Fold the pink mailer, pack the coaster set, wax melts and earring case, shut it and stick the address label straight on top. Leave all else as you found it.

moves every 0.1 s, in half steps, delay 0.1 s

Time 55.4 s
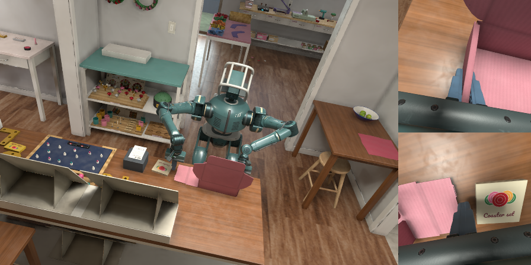C537 R507798552500600499401500515000e483743623 L606803538489576436401499515009e676731598

R500536497502494501500 L504534495
R501568496502488501500 L498534496
R501568496
R504542495
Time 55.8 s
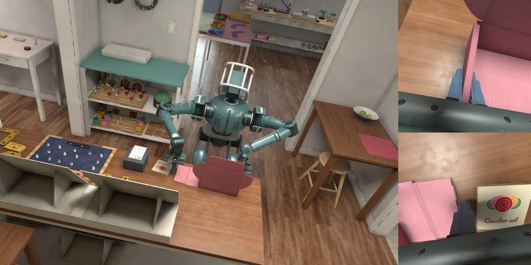C537 R507805552500600500401500511000e483746622 L606803538490576436401500515009e675731597

R512520494
R521508493497498500500
R518504494485498503500
R511500496472502503500
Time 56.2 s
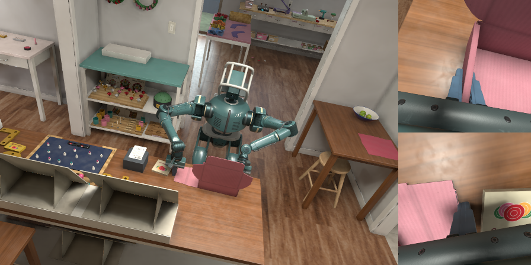C537 R509810552499600499400499509000e483748621 L606803538491576436401500515009e675731597

R508500496467510497500
R508498496470516486500
R508498496482516475500
R508496496491512467500
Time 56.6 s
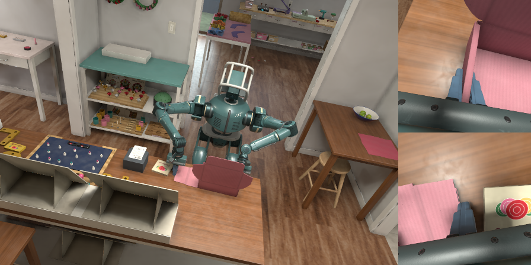C537 R510809552499597478401503516000e476748629 L606803538491576436401500515009e675731597

R508496496494508462500
R508494496494504459500
R508494496495504458500
R508496496497506459500e483518525
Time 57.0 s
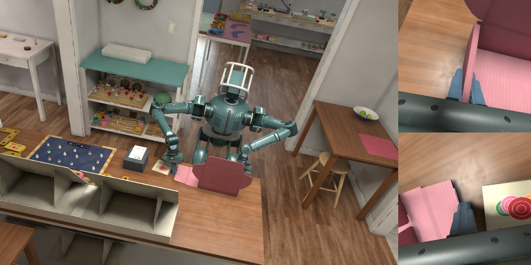C537 R510808552522593471407529522000e470753636 L606803538491576436401500515009e675731597

R508498496498506460500
R510498498498506460500
R512500497497506459500
R515500497498506460500
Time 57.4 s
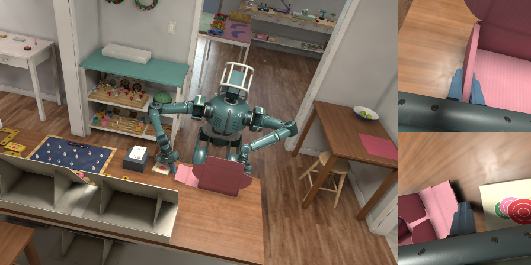C537 R511807552546583468420554525000e466757641 L606803538491576436401500515009e675731597

R522498495499504466500
R529494493501502473500
R526490493500502484500
R523486493499500494510
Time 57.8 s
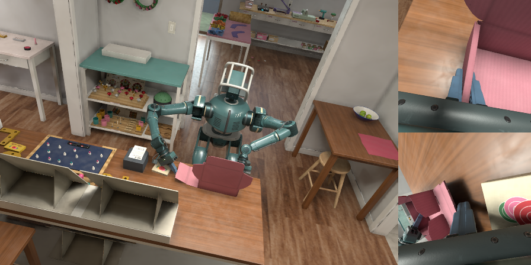C537 R514806551563569465436572527000e465762643 L606803538491576436401500515009e675731597

R521474493501500498507
R519464495501500498514
R525462494500500500500
R532464495500500500519
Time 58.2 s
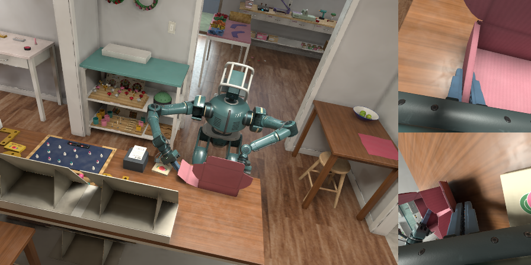C537 R518801551565567465438574527008e465761642 L606803538491576436401500515009e675731597

R541470494499502502500
R547478492496506502515
R546488491491512505500e502480501
R543492491484516507511e499474507
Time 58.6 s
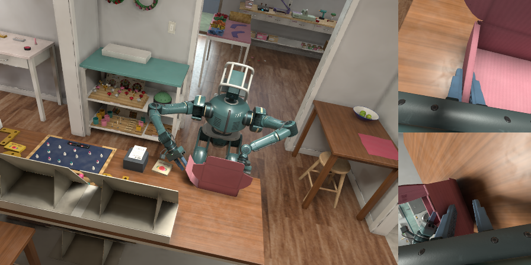C537 R526793550564567462438574527035e466758641 L606803538491576436401500515009e675731597

R543496491482520506500e498478509
R544498489482520503500
R544500489480520502500
R546500488480520502500
